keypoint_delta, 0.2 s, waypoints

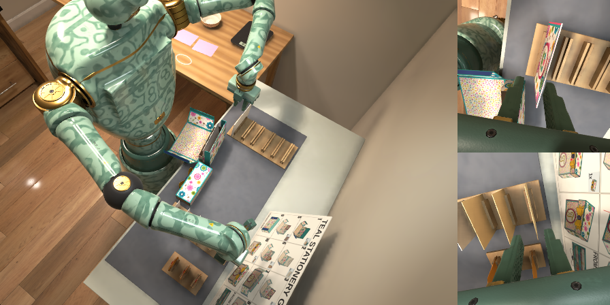R 50 915 126, -2 100 2, 83 3 -55, 28. L 104 885 663, -4 100 1, 83 4 -56, 27. Base. Camera 1875, 6 89 46, 100 -7 0

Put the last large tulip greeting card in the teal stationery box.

R500500500 L529500523501501502501501502 B500500500
